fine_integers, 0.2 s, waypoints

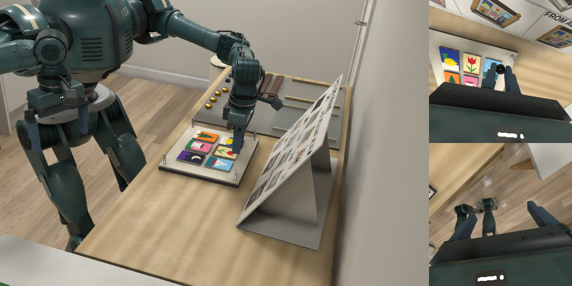R 327 -302 975, 0 -1 -100, 0 -100 1, 110. L 555 65 899, -1 1 -100, 42 -91 -1, 19. Base. Camera 1136 -782 1504, -53 68 -51, 76 64 7
32692,-30240,97490,31312,-4,30,11000,55464,6499,89932,-30618,-6668,192,1875,0,0,0

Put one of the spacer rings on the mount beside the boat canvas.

32699,-30235,97508,31326,-3,25,11000,57726,4040,88933,-30680,-6655,33,0,-14,4,1
